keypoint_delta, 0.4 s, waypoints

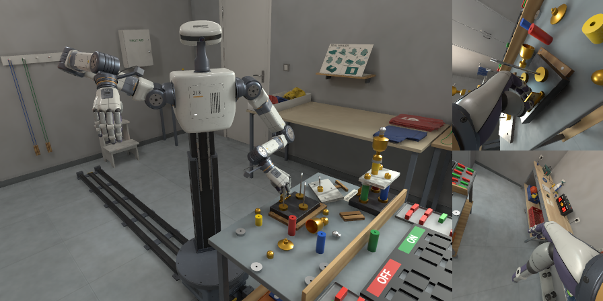R -343 286 854, 0 100 0, 26 0 -96, 96, tips 15 -12 123, 21 106 124, 4 106 125, -13 107 122, -28 104 102. L 244 713 1158, 35 92 17, -59 7 81, 0, tips 14 -38 123, 23 -53 125, 5 -52 125, -10 -43 56, -22 -41 51. Base. Camera 775, -1 38 92, 100 3 0

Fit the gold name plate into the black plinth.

R500500500 L504501497493499506493501506t501488496i499505498m500507496r500501500l500500500 B500500500
